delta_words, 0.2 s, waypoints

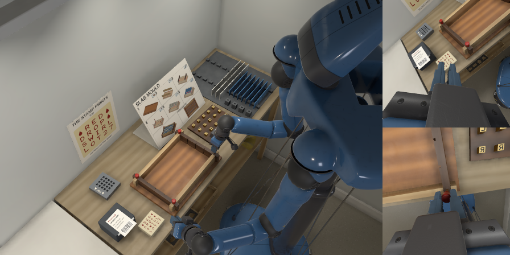R 143 1463 1018, -14 99 8, 59 1 81, 18. L -41 1328 583, -43 62 66, 88 45 16, 10. Base. Camera 1580, 1 79 62, 100 -2 0

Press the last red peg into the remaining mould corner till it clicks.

R right 1 down 17 tipaway 0 close 18 L right 0 B500500500
